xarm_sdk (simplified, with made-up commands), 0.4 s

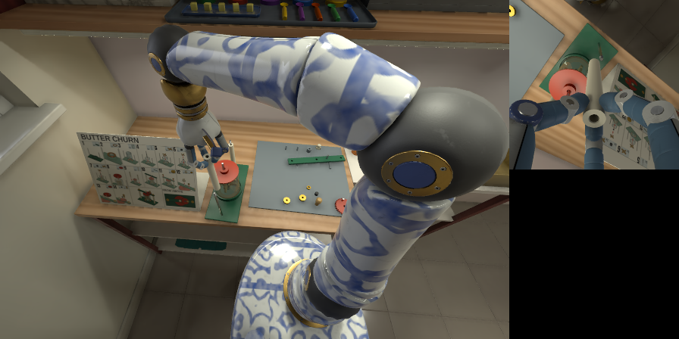R 312 298 352, 1 1 -100, -12 99 0, 13, tips 0 -14 145, 12 7 145, -14 8 145. Base. Camera 12 156 737, 58 4 -81, 7 -100 0
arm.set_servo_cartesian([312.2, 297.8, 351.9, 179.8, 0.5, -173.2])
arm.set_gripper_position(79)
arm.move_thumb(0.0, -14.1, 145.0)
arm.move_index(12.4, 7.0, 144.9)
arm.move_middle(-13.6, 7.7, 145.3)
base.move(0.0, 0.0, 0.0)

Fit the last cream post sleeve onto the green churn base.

arm.set_servo_cartesian([307.6, 300.4, 347.4, 179.7, 0.4, -173.3])
arm.set_gripper_position(0)
arm.move_thumb(0.0, 4.2, 134.9)
arm.move_index(-11.2, -4.4, 129.7)
arm.move_middle(11.3, -6.5, 127.3)
base.move(0.0, 0.1, 0.0)
